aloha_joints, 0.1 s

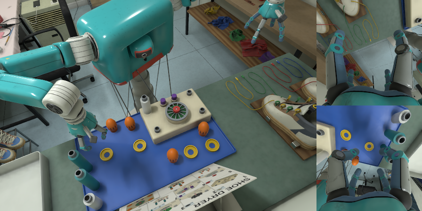R joints 113 107 -103 118 -70 90 -11, 340 -450 1060, -2 0 -100, -75 -66 1, 63, tips 0 -38 123, 38 0 123, 0 38 123, -38 0 123. L joints 96 59 -61 75 -80 111 -51, 521 298 1145, 0 0 -100, 0 -100 0, 126, tips 0 73 123, 73 0 123, 0 -73 123, -73 0 123. Torso joints 427. Base. Camera 761 -469 1631, -48 37 -80, 70 71 -9
[1.673, 1.033, -1.072, 1.304, -1.394, 1.937, -0.883, 1.00, 0.000, 0.073, 0.123, 0.073, 0.000, 0.123, 0.000, -0.073, 0.123, -0.073, 0.000, 0.123, 1.980, 1.864, -1.796, 2.058, -1.225, 1.569, -0.195, 0.50, 0.000, -0.038, 0.123, 0.038, 0.000, 0.123, 0.000, 0.038, 0.123, -0.038, 0.000, 0.123, 0.427, 0.000, 0.000, 0.000]

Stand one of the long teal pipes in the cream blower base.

[1.673, 1.032, -1.072, 1.303, -1.395, 1.937, -0.883, 1.00, 0.000, 0.073, 0.123, 0.073, 0.000, 0.123, 0.000, -0.073, 0.123, -0.073, 0.000, 0.123, 1.900, 1.887, -1.818, 1.937, -1.274, 1.526, -0.360, 0.50, 0.000, -0.038, 0.123, 0.038, 0.000, 0.123, 0.000, 0.038, 0.123, -0.038, 0.000, 0.124, 0.427, 0.000, 0.000, 0.000]
